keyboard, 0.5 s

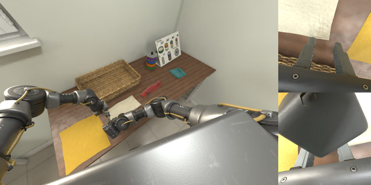R -222 737 260, -33 79 52, 80 -5 60, 34. L -289 738 344, -9 97 23, -80 7 -60, 34. Base. Camera 786, 0 81 59, 100 0 0

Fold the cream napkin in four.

R> d2 f27 s1 L> d4 f28 w2 k1 j1
